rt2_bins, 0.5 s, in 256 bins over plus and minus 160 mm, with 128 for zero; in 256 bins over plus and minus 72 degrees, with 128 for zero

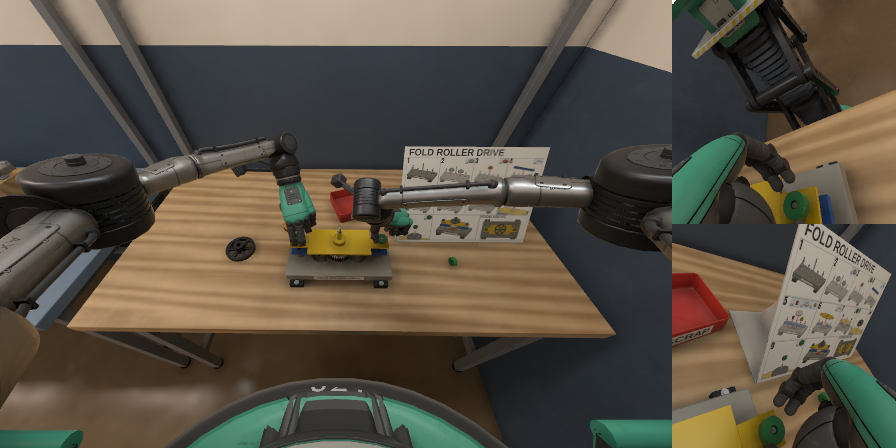R 464 -125 141, 1 0 -100, 64 -77 0, 35, tips 15 22 124, 24 72 125, 7 72 125, -10 40 66, -21 39 60. L 465 106 141, 0 -2 -100, 95 33 -1, 36, tips 15 -21 124, 24 -72 125, 6 -72 126, -10 -40 66, -22 -39 59. Base. Head 0 47. Camera 90 0 605, 66 0 -75, 0 -100 0

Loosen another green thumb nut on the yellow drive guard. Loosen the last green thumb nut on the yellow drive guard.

0 127 128 118 128 128 102 162 128 128 128 128 128 128 128 128 128 128 128 128 128 128 128 128 128 118 128 128 102 159 128 128 128 128 128 128 128 128 128 128 128 128 128 128 128 128 128 128 128 128
